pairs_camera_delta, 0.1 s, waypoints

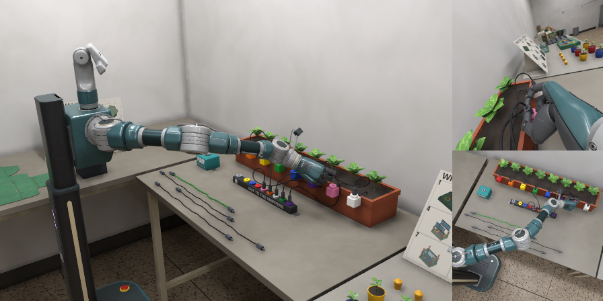R 391 96 1656, 78 38 49, 41 28 -87, 1, tips 16 35 106, 24 57 109, 7 46 62, -10 43 56, -23 42 51. Base. Camera 836, -4 -93 -35

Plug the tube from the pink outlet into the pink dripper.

position x=+1 y=+2 z=-4 rotation rx=+6.3 ry=-2.1 rz=+4.9 grip=-1 thumb thumb_x=+4 thumb_y=+13 thumb_z=-7 index index_x=-2 index_y=-13 index_z=-9 middle middle_x=+0 middle_y=-1 middle_z=+1 ring ring_x=+0 ring_y=+0 ring_z=+0 little little_x=+1 little_y=+0 little_z=-1 | base forward=+0 left=+0 turn_left=+0.0
